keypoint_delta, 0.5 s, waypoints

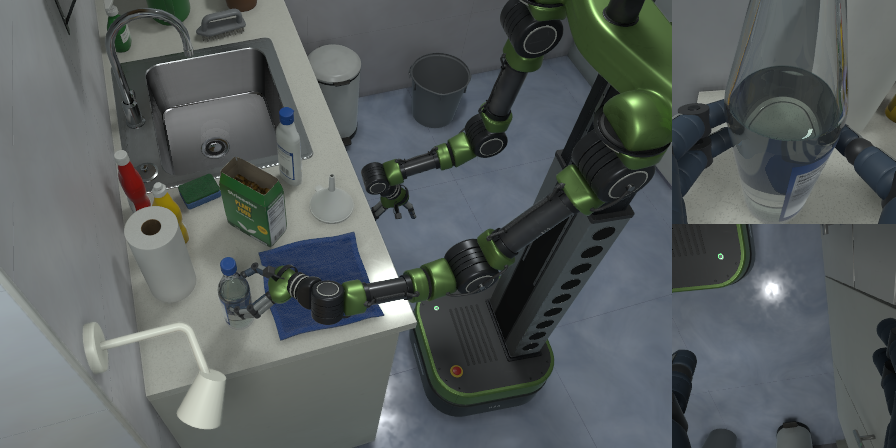R 207 1658 1191, 0 100 0, -98 0 -19, 126, tips 0 -75 146, 12 74 147, -12 74 147. L -213 1288 705, -94 35 -3, -3 0 100, 65, tips 0 41 145, 12 -41 147, -12 -42 146. Camera 2462, 1 82 58, 100 -1 0

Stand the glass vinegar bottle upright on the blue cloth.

R501500500499500500499499500 L611492523501499485500499515t500469492i500526495m500527495
